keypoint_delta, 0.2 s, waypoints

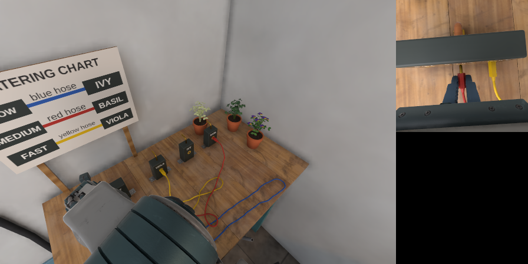R -318 626 268, -22 94 26, 76 0 64, 13. Base. Head 46 43. Camera 1550, 0 68 73, 100 0 0

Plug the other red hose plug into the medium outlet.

R497500504509500509490501492 B500500500
